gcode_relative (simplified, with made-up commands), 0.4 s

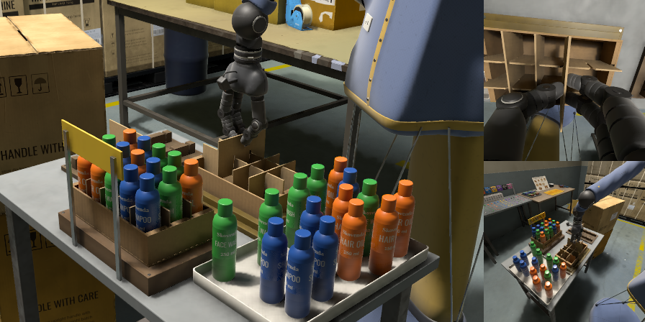R 584 292 155, 2 -4 -100, 52 -85 4, 0, tips 0 -11 176, 15 10 177, -15 9 178. Base. Camera 917 1640 706, -22 -89 -40, -97 23 3

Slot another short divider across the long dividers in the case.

G91 G1 X1.7 Y0.8 Z-16.1 A-0.2 B0.7 C-0.5 S0.0
